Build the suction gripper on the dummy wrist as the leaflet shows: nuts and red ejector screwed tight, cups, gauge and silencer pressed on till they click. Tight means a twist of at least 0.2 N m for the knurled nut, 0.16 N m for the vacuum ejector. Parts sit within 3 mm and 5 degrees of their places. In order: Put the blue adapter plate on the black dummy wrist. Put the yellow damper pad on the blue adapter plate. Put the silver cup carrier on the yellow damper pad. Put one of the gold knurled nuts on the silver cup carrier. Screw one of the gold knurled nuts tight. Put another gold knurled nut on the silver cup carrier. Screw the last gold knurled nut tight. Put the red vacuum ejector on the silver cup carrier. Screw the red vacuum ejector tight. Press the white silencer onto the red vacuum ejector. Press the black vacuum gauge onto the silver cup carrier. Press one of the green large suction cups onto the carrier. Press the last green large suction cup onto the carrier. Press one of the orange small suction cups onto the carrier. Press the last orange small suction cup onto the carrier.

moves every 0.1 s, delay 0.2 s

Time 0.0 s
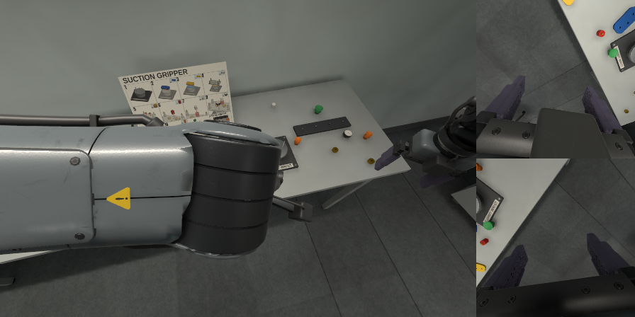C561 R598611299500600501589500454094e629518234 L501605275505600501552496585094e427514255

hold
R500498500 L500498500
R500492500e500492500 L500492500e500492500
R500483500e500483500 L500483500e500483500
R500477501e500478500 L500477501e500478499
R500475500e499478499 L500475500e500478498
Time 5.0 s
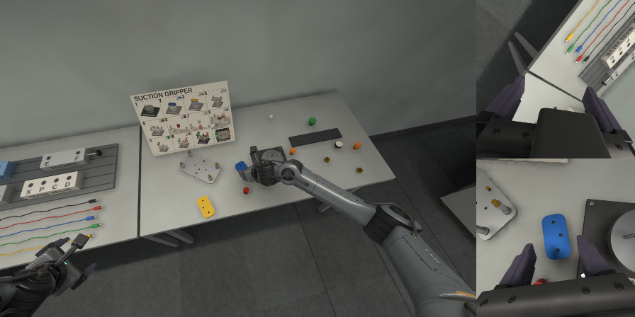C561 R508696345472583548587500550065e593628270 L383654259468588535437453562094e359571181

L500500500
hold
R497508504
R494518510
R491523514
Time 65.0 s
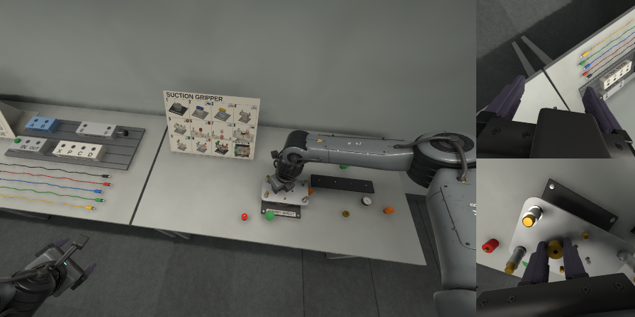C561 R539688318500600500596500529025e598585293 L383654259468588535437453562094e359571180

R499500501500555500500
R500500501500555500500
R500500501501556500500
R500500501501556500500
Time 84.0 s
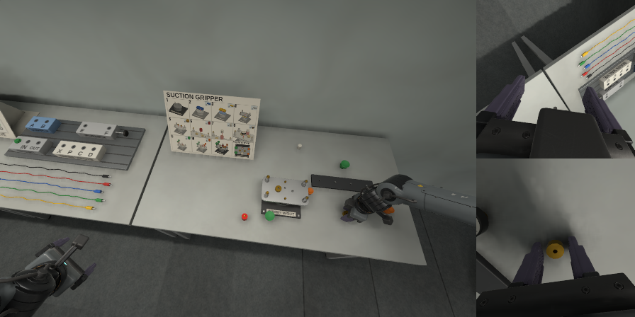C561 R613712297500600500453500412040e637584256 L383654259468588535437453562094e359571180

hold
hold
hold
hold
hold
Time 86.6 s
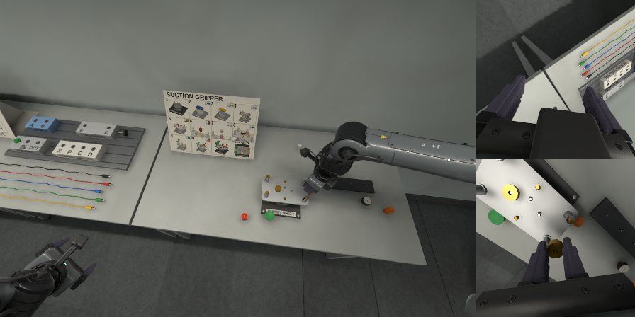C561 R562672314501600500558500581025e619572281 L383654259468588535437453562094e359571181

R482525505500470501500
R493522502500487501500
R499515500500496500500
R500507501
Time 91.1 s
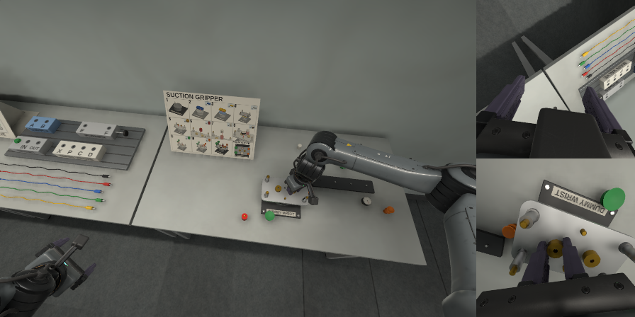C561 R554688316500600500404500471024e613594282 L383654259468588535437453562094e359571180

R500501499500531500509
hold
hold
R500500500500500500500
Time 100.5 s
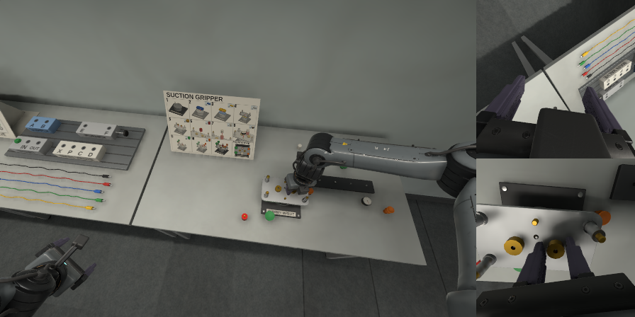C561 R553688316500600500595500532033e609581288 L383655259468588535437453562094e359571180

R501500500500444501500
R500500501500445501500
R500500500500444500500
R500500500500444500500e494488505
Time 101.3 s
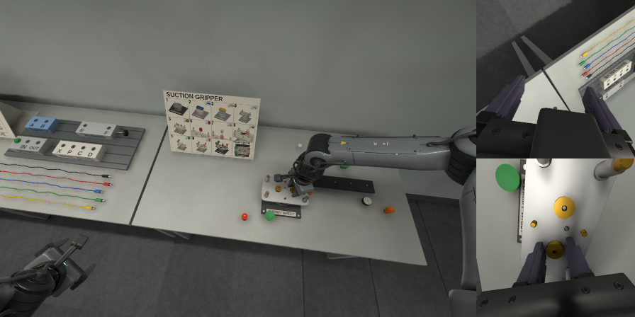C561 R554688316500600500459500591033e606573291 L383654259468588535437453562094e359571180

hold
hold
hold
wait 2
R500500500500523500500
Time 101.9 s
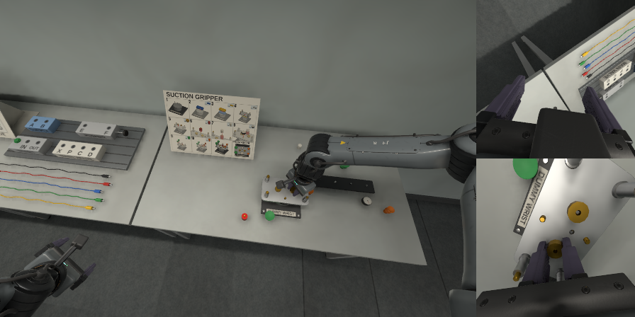C561 R554688316500600500450500587023e606572291 L383654259468588535437453562094e359571180

R500500500500547500500
R500500500500555500500
R500500500500555500500
R499500500500555500500e503508497
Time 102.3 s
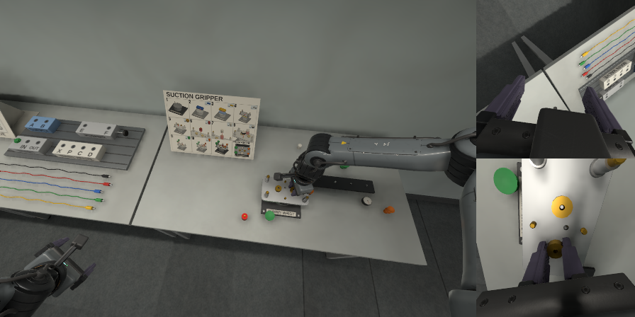C561 R554688316500600500503500600023e608576290 L383654259468588535437453562094e359571180

R499500500500556500500
R499500500500556500500
R499500500500556500500
R499500500500555500500e502506498
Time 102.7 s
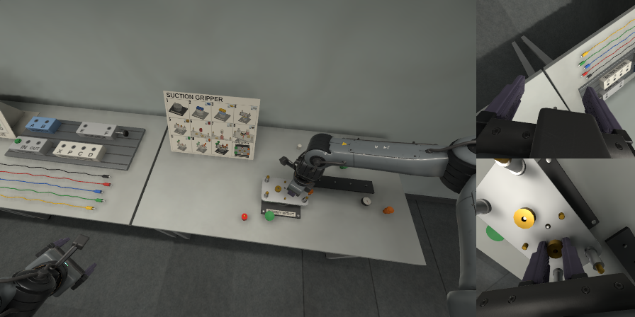C561 R554689316500600500570500572023e609579288 L383655259468588535437453562094e359571180

R499500501500555500500
R499500501500556500500
R499500501500555500500
R499500501500555500500e501506498
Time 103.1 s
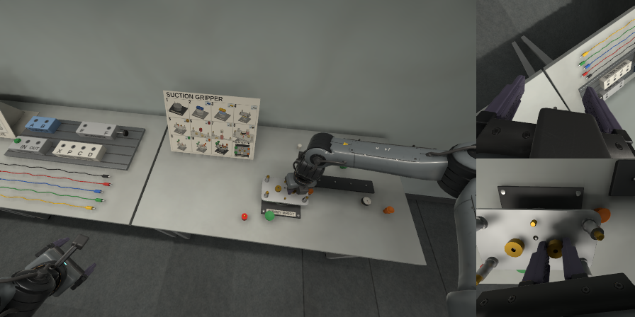C561 R554688316500600500600500495023e610582287 L383654259468588535437453562094e359571180

R499500501500556500500
R499500501500556500500
R499500501500556500500
R499500501500555500500
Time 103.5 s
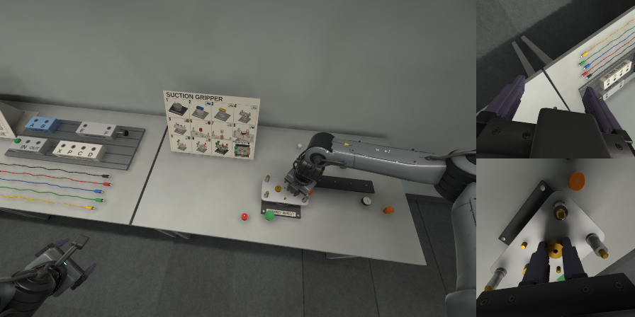C561 R553688316500600500554500416023e611587285 L383654259468588535437453562094e359571180

R500500501500555500500e500506498
R500500501500556500500
R500500501500556500500
R500500501500556500500e501505498
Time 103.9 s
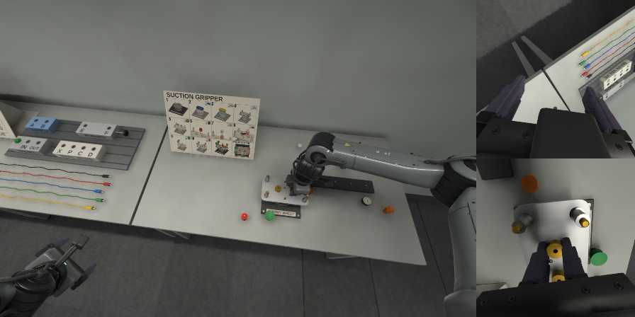C561 R553688316500600500484500401023e612589284 L383655259468588535437453562094e359571180

R500500501500555500500
R500500501500555500500
R500500501500556500500
R500500501500556500500e500505498
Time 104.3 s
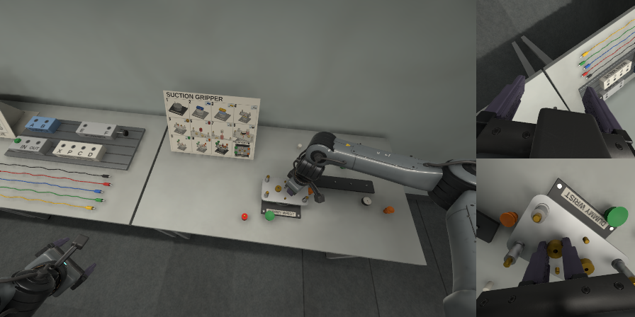C561 R554688316500600500410500456023e612593283 L383654259468588535437453562094e359571180

R500500501500552500510
R500500501500532500500
R500500501500511500500
hold
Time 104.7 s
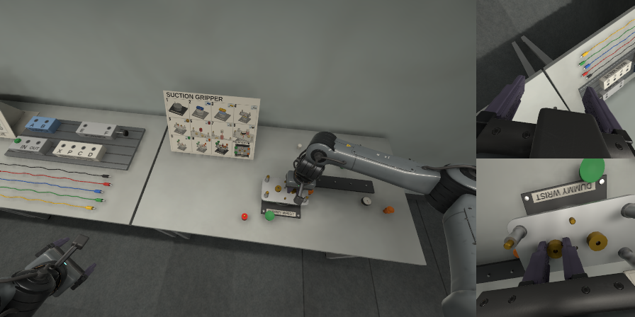C561 R554688316500600500403500524023e612595282 L383654259468588535437453562094e359571180

hold
hold
hold
hold
R500500499500476500500
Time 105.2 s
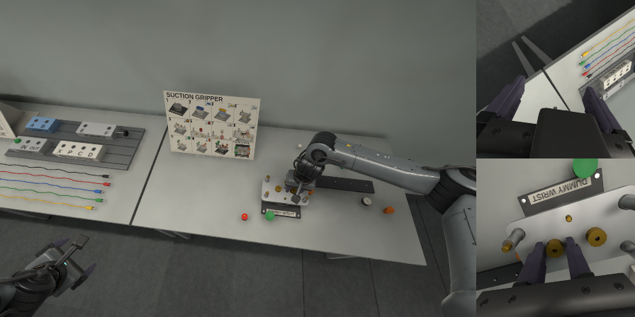C561 R554688317500600500403500525033e612595282 L383654259468588535437453562094e359571180

R499500499500453500500
R499500500500445500500e499492504
R500500500500445500500
R500500500500445500500
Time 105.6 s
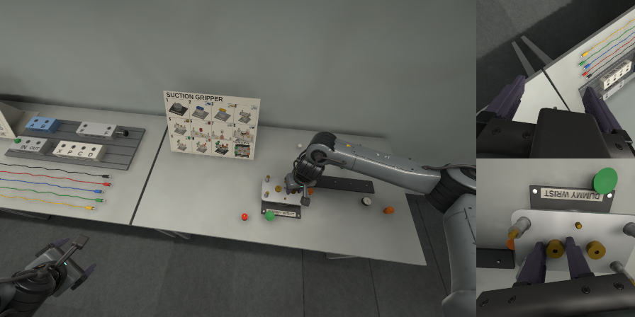C561 R553688316500600500405500470033e612593283 L383654259468588535437453562094e359571180

R500500500500444500500
R499500500500444500500e498492504
R500500500500444500500
R500500500500445500500
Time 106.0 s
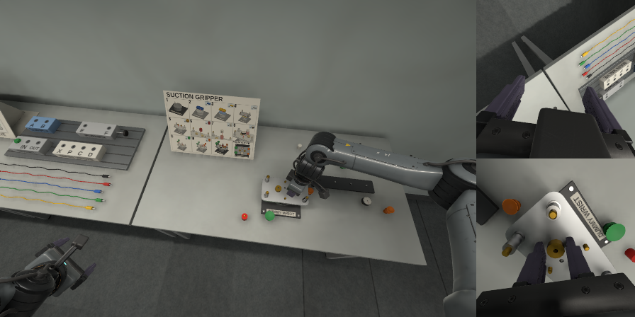C561 R553688316500600500450500413033e612591283 L383654259468588535437453562094e359571180

R500500499500445500500
R500500499500444500500e498491504
R500500499500444500500
R500500500500444500500
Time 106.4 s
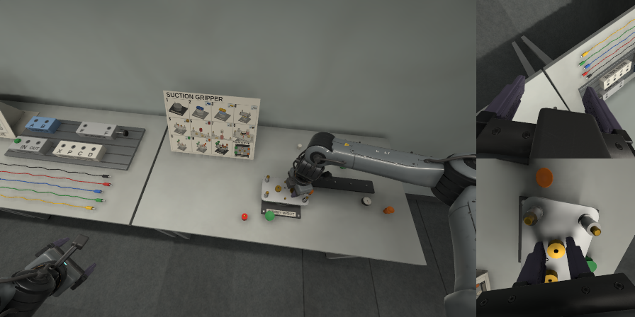C561 R553688316500600500541500409033e611587285 L383654259468588535437453562094e359571180

R500500499500444500500
R500500500500445500500
R501500500500445500500e497490504
R501500500500445500500
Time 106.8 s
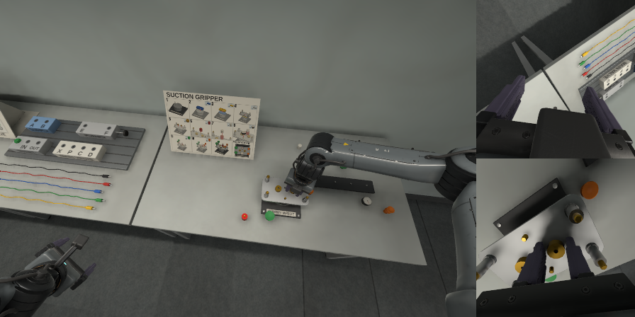C561 R553688316500600500592500461033e611585286 L383654259468588535437453562094e359571180

R500499501500444500500
R500500500500444500500
R500500500500445500500
R501500500500445500500e498489503
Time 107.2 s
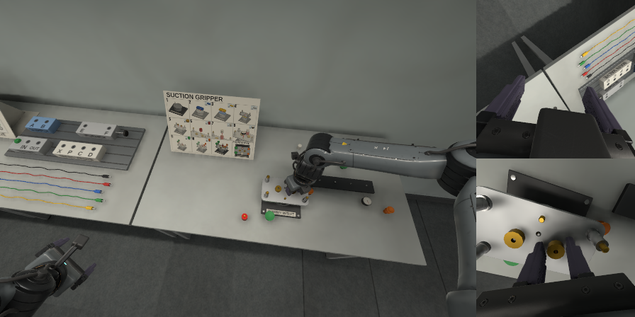C561 R553689316500600500585500552033e609581288 L383654259468588535437453562094e359571180

R501500501500444500500
R500500501500444500500
R500500500500445500500
R500500500500444500500e495489504
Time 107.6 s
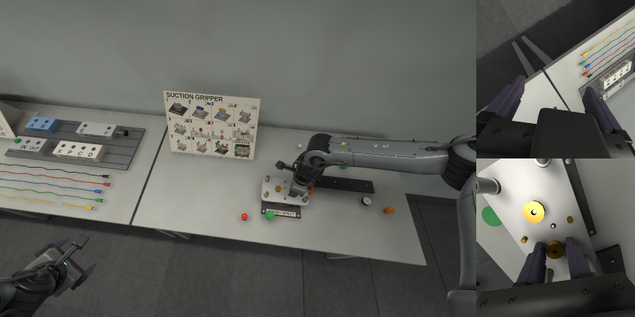C561 R554689316500600500518500598033e608577289 L383654259468588535437453562094e359571180

R500500500499448500467
R500499501499468500500
hold
hold
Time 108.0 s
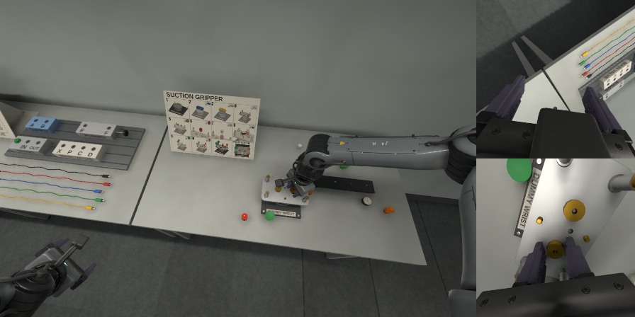C561 R554688316500600500450500587033e606573291 L383654259468588535437453562094e359571180

hold
hold
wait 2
R499500500501523500500
R499500500501547500500
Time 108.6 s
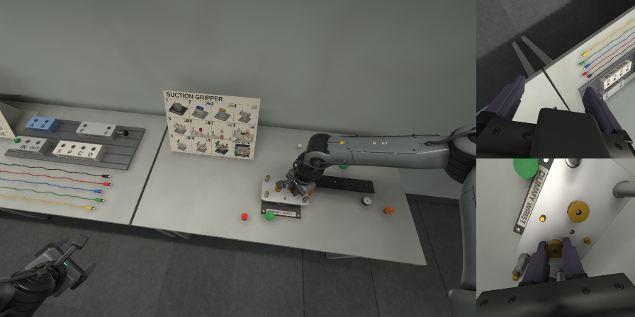C561 R554688316500600500449501586023e606573291 L383654259468588535437453562094e359571180

R499500500500555500500
R499500500500556500500e504507497
R499500500501556500500
R499500500501556500500
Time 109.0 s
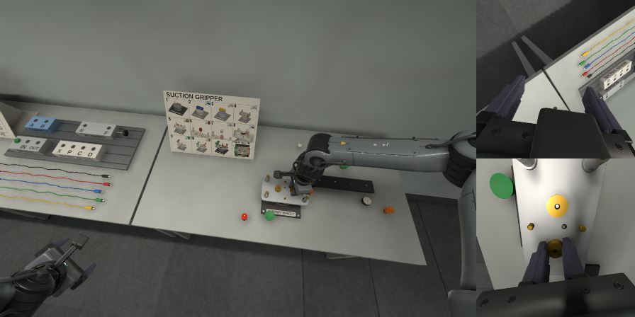C561 R554688316500600500513500599023e608577289 L383654259468588535437453562094e359571180

R499500501501556500500
R499500501501556500500
R499500501500555500500e501507498
R499500501500555500500
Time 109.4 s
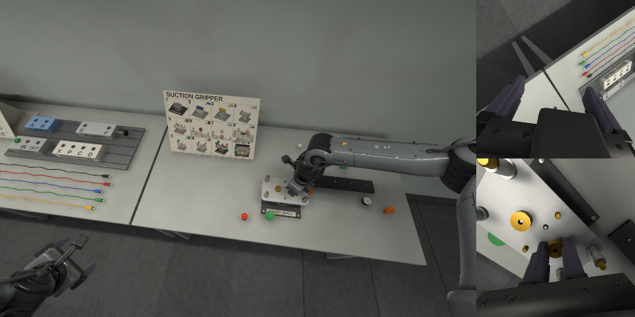C561 R554688316500600500583500556023e610581288 L383654259468588535437453562094e359571180

R499500501500556500500
R499500501500556500500
R499500502500556500500e501506498
R499500502500556500500
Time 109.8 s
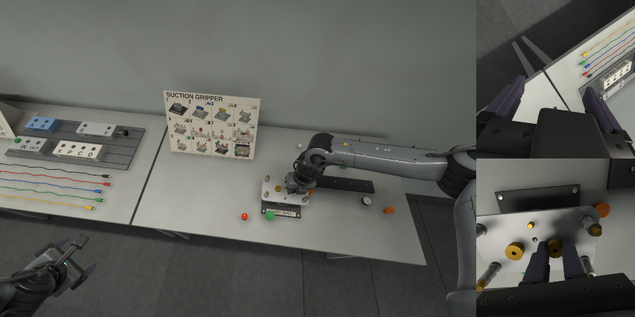C561 R554688316500600499597500475023e611585286 L383654259468588535437453562094e359571180

R500500502500556500500
R500500502500556499500
R500500501500555499500
R500500501500555500500e500506498
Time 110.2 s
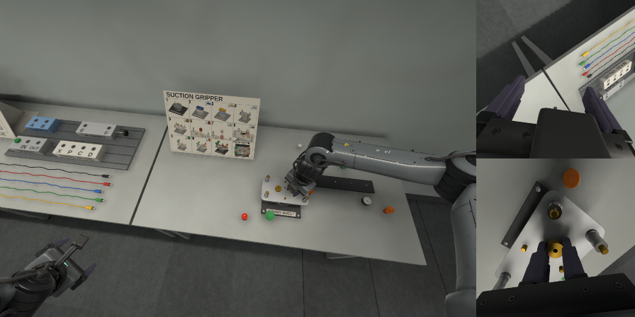C561 R553688316500600500545500411023e612588285 L383654259468588535437453562094e359571180

R500500501500555500500
R500500501500556500500
R500500501500556500500e501505498
R501500501500556500500
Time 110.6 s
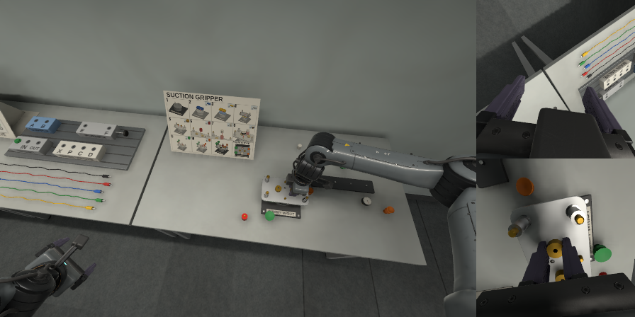C561 R553689316500600500474500403023e612590284 L383654259468588535437453562094e359571180

R501500500500556500500
R500500500500555500500
R500500500500555500500
R500500500500552500510e500504498
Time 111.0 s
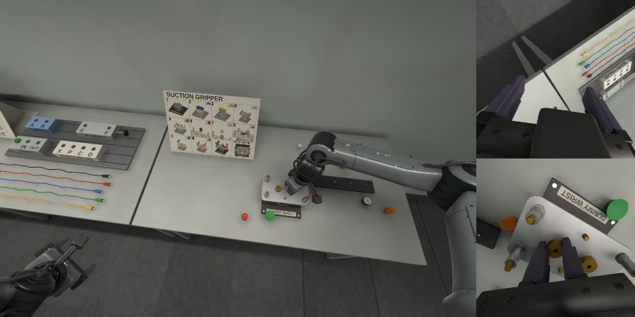C561 R553688317500600500410500456023e612593283 L383654259468588535437453562094e359571180

R500500500500533500500
hold
hold
hold
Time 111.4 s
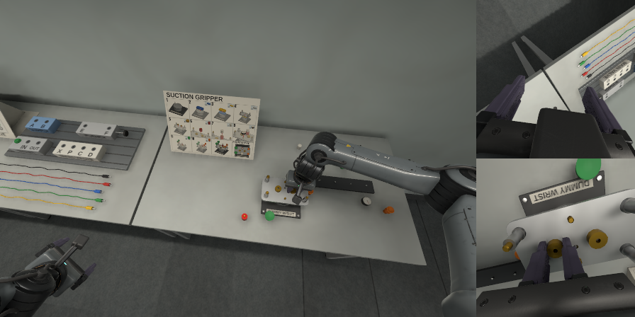C561 R554689317500600500403500525023e612595281 L383655259468588535437453562094e359571180

hold
hold
hold
R500500500500477500500
R500500500500453500500
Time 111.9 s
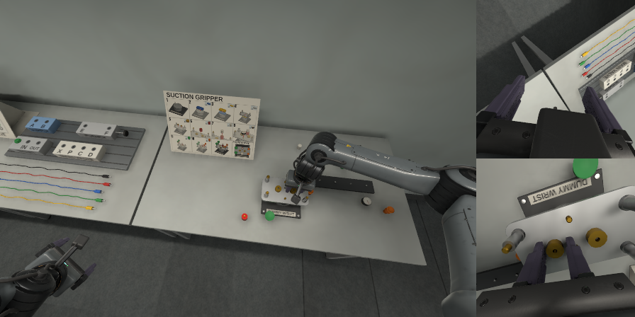C561 R554689317500600500403500525033e612595281 L383655259468588535437453562094e359571180

R500500500500445500500e499492504
R499501499500445500500
R499500500500444500500
R500500500500444500500
